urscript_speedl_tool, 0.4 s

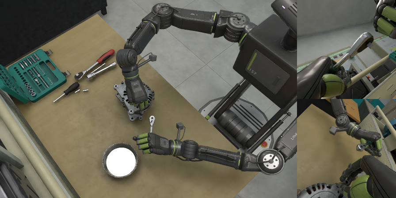R -40 1071 558, -2 100 0, 37 0 -93, 2, tips 15 38 124, 24 56 125, 6 54 124, -10 42 56, -22 42 51. L -66 1055 372, -94 34 -4, 34 94 -7, 0, tips 26 -67 106, 21 -44 62, 5 -40 64, -10 -36 59, -18 -33 50. Camera 1968, -1 88 47, 100 1 0

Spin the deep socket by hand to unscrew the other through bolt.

speedl(in_tool([-0.003, 0.001, 0.002, -0.01, 0.00, -1.88]), a=5) # right
rq_move(255) # right
set_thumb([0.000, 0.000, 0.000]) # right
set_index([0.000, 0.000, 0.000]) # right
set_middle([0.000, 0.002, -0.001]) # right
set_ring([0.001, 0.004, -0.002]) # right
set_little([0.000, 0.000, 0.000]) # right
speedl(in_tool([-0.001, 0.001, 0.000, 0.00, 0.00, 0.00]), a=5) # left
rq_move(255) # left
set_thumb([0.000, 0.000, 0.000]) # left
set_index([0.000, 0.000, 0.000]) # left
set_middle([0.000, 0.000, 0.000]) # left
set_ring([0.000, 0.000, 0.000]) # left
set_little([0.000, 0.000, 0.000]) # left
